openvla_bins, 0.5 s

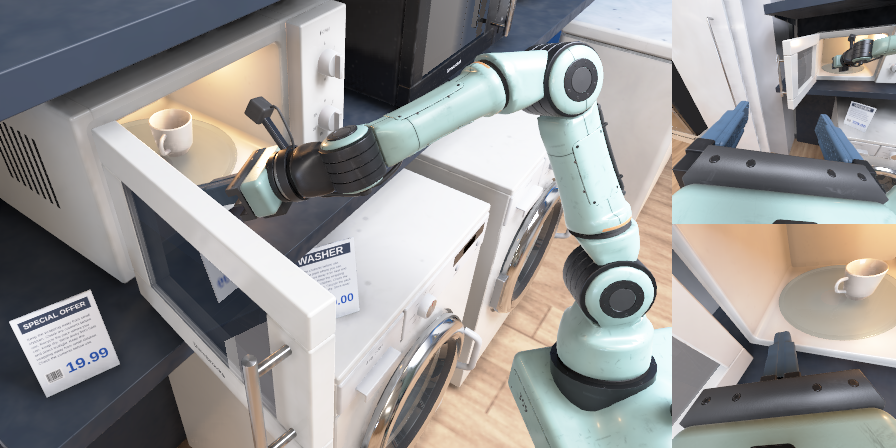R -177 -37 778, -88 17 45, 26 -61 75, 0. L 265 185 398, -95 -11 30, 31 -39 87, 94. Camera 1692, 1 -76 -65

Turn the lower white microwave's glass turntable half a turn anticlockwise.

108 126 141 129 157 143 0 128 128 128 128 128 128 255
